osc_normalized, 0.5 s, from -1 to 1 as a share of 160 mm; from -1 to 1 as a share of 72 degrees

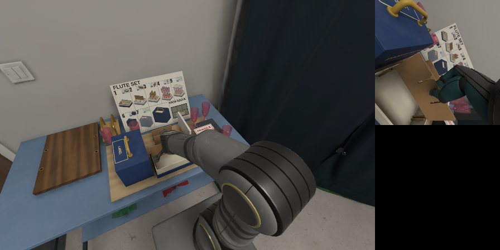R 432 16 972, 15 -25 -96, 99 8 13, 0, tips 14 33 103, 18 42 106, 4 42 105. Base. Camera 12 124 1512, 64 -30 -71, -42 -91 0

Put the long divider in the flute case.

[0.004, 0.001, -0.043, 0.000, -0.002, 0.002, 1.00, 0.000, 0.000, 0.000, 0.000, 0.000, 0.000, 0.000, 0.000, 0.000, 0.000, 0.000, 0.000]
